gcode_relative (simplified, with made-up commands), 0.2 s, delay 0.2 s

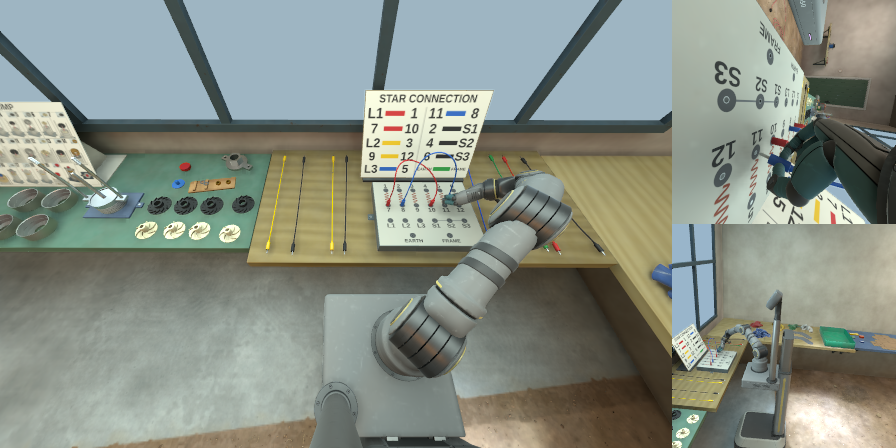R 496 -219 71, 64 26 -72, -38 93 0, 2, tips 15 27 91, 15 46 92, 6 38 52. Base. Head 0 57. Camera 9 158 664, 54 0 -84, 0 -100 0

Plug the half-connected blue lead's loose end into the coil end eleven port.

G91 G1 X-0.6 Y0.9 Z-3.0 A0.0 B0.0 C0.0 S0.0
